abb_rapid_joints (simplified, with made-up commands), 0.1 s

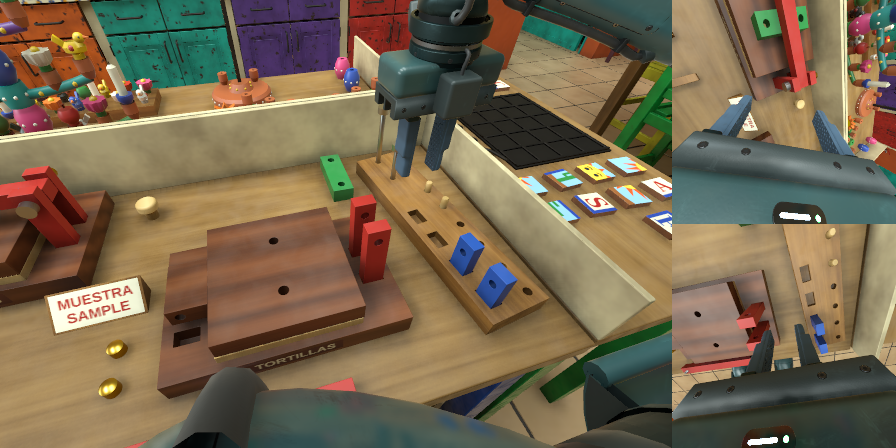R joints 105 52 -80 114 -73 106 63, 388 -208 193, 1 0 -100, 5 -100 0, 30. L joints 134 65 -111 121 -92 83 -63, 455 289 230, 51 7 -85, 77 -46 43, 86. Torso joints 243. Base. Head -16 46. Camera 107 -22 413, 67 -20 -71, -28 -96 0
T_ROB_R: MoveAbsJ [104.5,51.9,-79.7,113.9,-72.8,105.7,62.6], v10, fine, tool0;
T_ROB_R: g_MoveTo 30.1;
T_ROB_L: MoveAbsJ [134.5,65.5,-110.7,120.8,-91.8,83.1,-63.1], v10, fine, tool0;
T_ROB_L: g_MoveTo 85.8;
Set_torso [243.3];
Set_base [0.0,0.0,0.0];
Set_head [-16.2,45.5];

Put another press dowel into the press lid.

T_ROB_R: MoveAbsJ [101.7,56.6,-80.3,108.8,-77.5,106.0,49.9], v400, fine, tool0;
T_ROB_L: MoveAbsJ [134.6,66.2,-110.8,120.5,-92.4,84.2,-66.5], v80, fine, tool0;
Set_base [-0.2,0.2,0.0];
